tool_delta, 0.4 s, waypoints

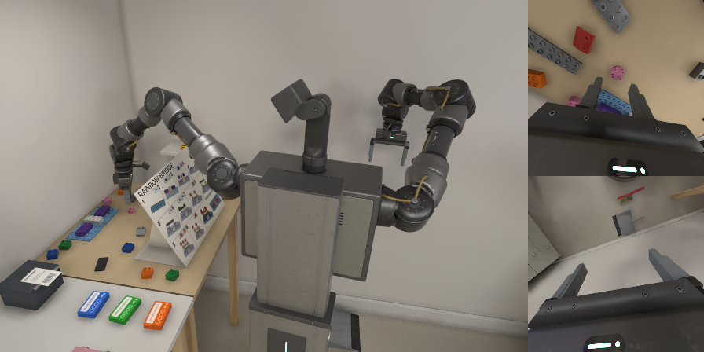R 488 585 1316, 0 100 0, -95 0 30, 110. L -546 771 1313, -2 100 -1, 25 -1 -97, 47. Base. Camera 833, 1 45 89, 100 -1 0

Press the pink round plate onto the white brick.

R500500500 L505500509501502510500 B500500500
